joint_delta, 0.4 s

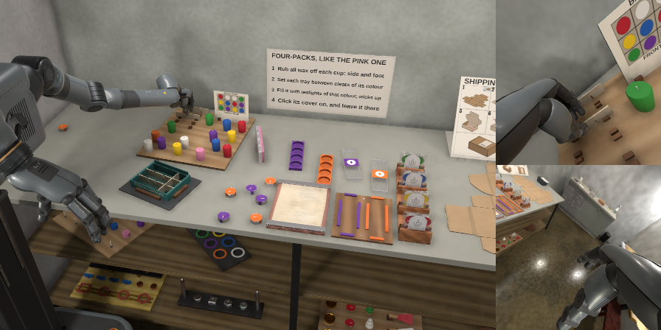R joints 37 126 -17 127 108 -57 37, 494 -341 1317, 0 0 -100, 100 0 0, 96, tips 17 -13 122, 29 106 123, 6 107 125, -18 107 121. L joints 1 48 24 42 9 -40 54, 291 864 856, 1 11 -99, -12 -99 -11, 13, tips 17 -32 124, 25 -61 125, 6 -62 125, -13 -41 67. Torso joints 769. Base. Camera 935 -901 1883, -17 79 -58, 98 19 -3

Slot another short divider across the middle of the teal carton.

R501501499500500500500500 L521498486452492533507488t500494500i499507500m500506500r500500500 B500500500
